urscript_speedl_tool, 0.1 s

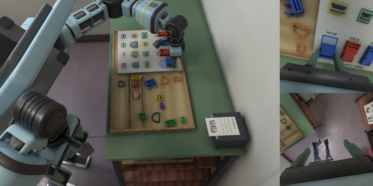R -191 596 225, 0 100 0, -27 0 -96, 110. L 139 866 786, 1 100 0, -5 0 100, 45. Base. Camera 907, -2 82 57, 100 2 0

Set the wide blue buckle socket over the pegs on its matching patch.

speedl(in_tool([0.000, 0.000, 0.000, 0.00, 0.00, 0.00]), a=5) # right
rq_move(0) # right
speedl(in_tool([-0.002, 0.001, 0.007, 0.04, -0.02, 0.00]), a=5) # left
rq_move(174) # left
set_base([0.000, 0.000, 0.00])
